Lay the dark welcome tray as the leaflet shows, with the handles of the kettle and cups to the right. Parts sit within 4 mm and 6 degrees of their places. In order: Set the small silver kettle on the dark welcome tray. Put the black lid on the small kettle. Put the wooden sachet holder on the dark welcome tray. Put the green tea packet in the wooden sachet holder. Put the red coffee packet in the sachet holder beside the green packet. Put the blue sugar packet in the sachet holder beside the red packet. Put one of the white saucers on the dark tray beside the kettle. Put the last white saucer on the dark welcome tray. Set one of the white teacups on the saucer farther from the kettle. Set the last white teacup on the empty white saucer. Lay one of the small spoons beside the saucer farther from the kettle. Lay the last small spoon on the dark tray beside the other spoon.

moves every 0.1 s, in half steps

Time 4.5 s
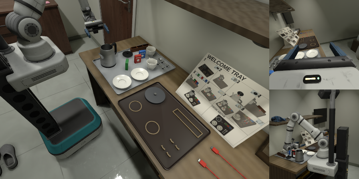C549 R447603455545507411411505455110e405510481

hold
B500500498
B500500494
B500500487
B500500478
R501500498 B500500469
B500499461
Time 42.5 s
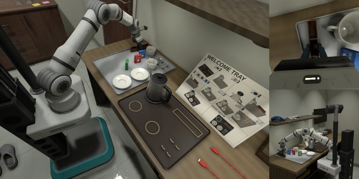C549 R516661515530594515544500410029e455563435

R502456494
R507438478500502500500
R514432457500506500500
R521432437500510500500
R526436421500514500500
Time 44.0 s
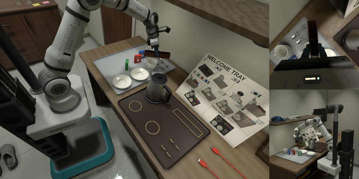C549 R542629447533594498492501400029e456532396

R559494383498530500500
R561494383500530498500
R561496383500530498500
R559498385498530500500
R559504385498530500500
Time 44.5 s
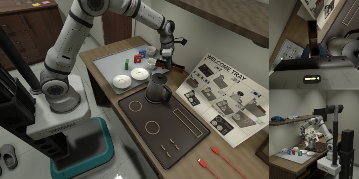C549 R560627412530594487461500408029e463533385

R559506385500532498500
R554508381500532498500
R548512380498530500500
R540518378498530500500
R534522378500530500500
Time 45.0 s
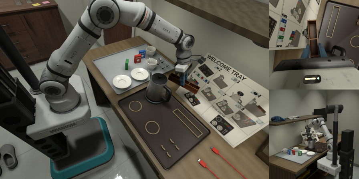C549 R574631380525594479436500423029e474539375

R526530377500530498500
R518540379500530498500
R511552387500524500500
R505562400498518500500
R502566422498512500500
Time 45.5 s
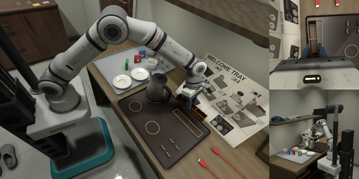C549 R579643348520594473419500441029e483547362

R499564444500508500500
R498554468
R499540486
R500520496
hold
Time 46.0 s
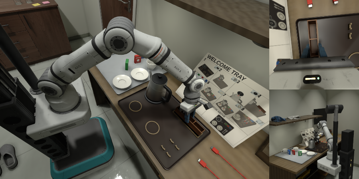C549 R579656340519594473417500444029e487552358

hold
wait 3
R500502500
R500508500498500498500
R500510502
R498508502
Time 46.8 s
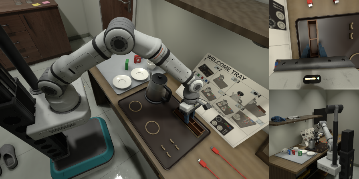C549 R579658340519594472417500444029e488552359

R500508500
R500510500
R500510500
R500508500
R500506500
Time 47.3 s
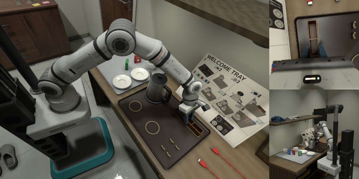C549 R579660340519594472417500444029e489554359

R500504500
hold
R500500500
hold
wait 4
R500500500500500500519
